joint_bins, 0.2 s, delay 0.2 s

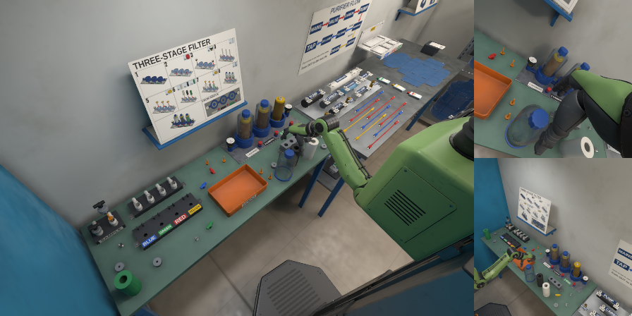R joints 8 -3 110 -81 -4, 512 -136 233, 0 0 -100, 100 6 0, 96, tips 15 -12 123, 23 105 124, 6 102 126, -10 40 66. Torso joints 936. Base. Camera 28 478 1010, 53 -36 -77, -52 -85 3

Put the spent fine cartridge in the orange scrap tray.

131 128 123 130 128 255 128 128 128 128 128 128 128 128 128 128 128 128 128 139 128 124
